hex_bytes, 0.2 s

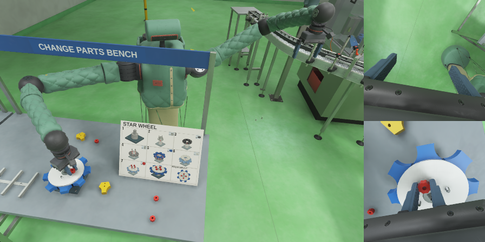R -502 858 603, 0 100 0, -45 0 -89, 23. L 669 456 1074, 0 100 0, -99 0 -14, 110. Base. Camera 970, 2 66 75, 100 -3 0

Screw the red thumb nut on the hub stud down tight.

7FC8077FF7F3814D04FFE800800800800800800000800800800
